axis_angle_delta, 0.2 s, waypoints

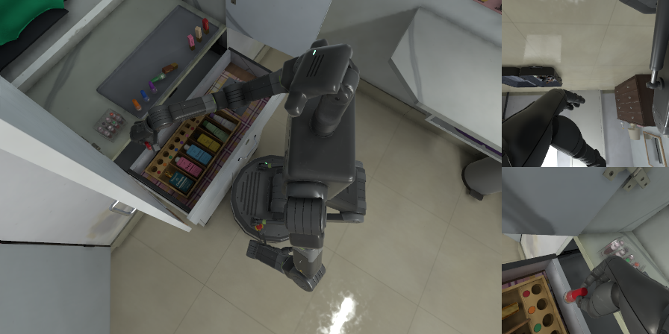R 623 -51 737, 0 -1 -100, 99 16 0, 3, tips 15 33 124, 16 58 125, 7 45 63, -10 42 56, -22 41 51. L -105 310 556, -92 -21 34, 40 -45 80, 96, tips 15 12 123, 21 -106 124, 4 -106 125, -13 -107 122, -28 -104 102. Base. Camera 221 334 1815, -4 -30 -95, -99 -11 7

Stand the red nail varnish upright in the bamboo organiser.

right position: -0.2 6.0 -6.5; rotation: 0.56 -0.83 0.02 0.2; gripper: 0.0; thumb: 0.2 1.8 -0.6; index: 0.3 -1.7 -0.6; middle: 0.0 0.0 0.0; ring: 0.0 0.0 0.0; little: 0.0 0.0 0.0
left position: 0.0 -0.1 0.0; rotation: 0.15 -0.96 -0.22 0.5
base: 0.0 0.0 0.0
